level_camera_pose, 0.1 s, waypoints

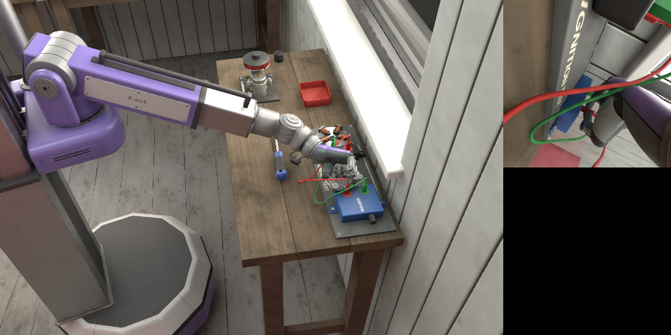R 192 899 765, 16 28 -95, 99 0 17, 0, tips 16 38 105, 20 56 104, 7 33 70, -8 29 63, -17 31 57. Camera 950, -4 72 69, 100 6 0
R548725441516528405599500517000t500500500i500500500m500500500r500500500l500500500

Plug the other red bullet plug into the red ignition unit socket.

R548726441516528405599499516000t500499500i500501500m500500501r500500501l501500500
